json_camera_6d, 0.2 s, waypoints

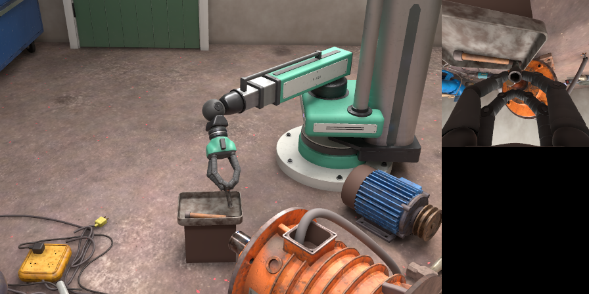R 20 116 1619, 18 95 -26, 97 -13 20, 16, tips 19 -16 146, 18 16 146, -18 4 146, -18 -5 146. Camera 1184, -1 -86 -51
{"arm": {"position": [0.020, 0.116, 1.619], "rotation": [-0.156, 0.289, 0.945, 0.971, -0.128, 0.200], "gripper": 0.016, "thumb": [0.019, -0.016, 0.146], "index": [0.018, 0.016, 0.146], "middle": [-0.018, 0.004, 0.146], "ring": [-0.018, -0.005, 0.146]}}

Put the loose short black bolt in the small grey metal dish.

{"arm": {"position": [0.022, 0.134, 1.622], "rotation": [-0.174, 0.199, 0.964, 0.971, -0.125, 0.201], "gripper": 0.001, "thumb": [0.019, 0.006, 0.136], "index": [0.019, -0.017, 0.127], "middle": [-0.018, -0.028, 0.124], "ring": [-0.018, 0.028, 0.124]}}
